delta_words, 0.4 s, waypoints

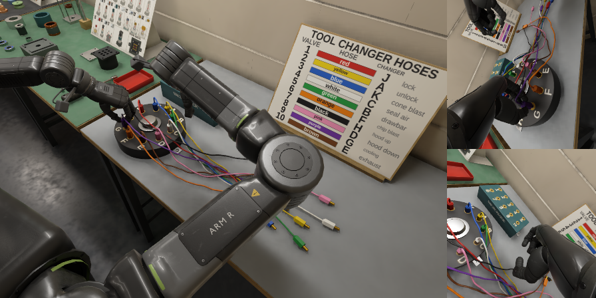R -73 483 597, 0 100 0, 36 0 93, 14, tips 17 26 107, 17 68 108, 6 43 74, -10 40 66, -22 39 60. L -307 569 657, 1 98 20, -100 2 -7, 7, tips 14 -33 124, 24 -57 126, 6 -54 125, -10 -43 56, -22 -42 51. Base. Camera 645, 0 73 68, 100 0 0

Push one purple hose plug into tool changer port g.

R right 0 close 1t500501499i500500500m500500500r500500500l501500500 L left 1 down 6 tipaway 0 close 7t503483495i498510496m500507496r500500500l501500500 B500500500
